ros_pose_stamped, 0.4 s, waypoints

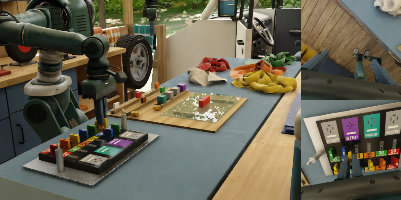R 284 -597 87, 0 1 -100, -38 -93 -1, 8. L 411 325 234, 0 0 -100, 0 -100 0, 110. Base. Camera 467 -1590 435, -4 96 -29, 100 3 -3
right_pose: {position: {x: 0.2844, y: -0.5965, z: 0.0872}, orientation: {x: -0.981, y: 0.192, z: 0.000, w: 0.004}}
right_gripper: {position: 0.0076}
left_pose: {position: {x: 0.4113, y: 0.3255, z: 0.2338}, orientation: {x: 1.000, y: 0.000, z: 0.000, w: 0.000}}
left_gripper: {position: 0.1100}
base: {forward: 0.0000, left: 0.0000, turn_left: 0.000}

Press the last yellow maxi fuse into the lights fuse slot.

right_pose: {position: {x: 0.2780, y: -0.6140, z: 0.0638}, orientation: {x: -0.973, y: 0.231, z: -0.001, w: -0.001}}
right_gripper: {position: 0.0000}
base: {forward: -0.0002, left: -0.0001, turn_left: 0.000}
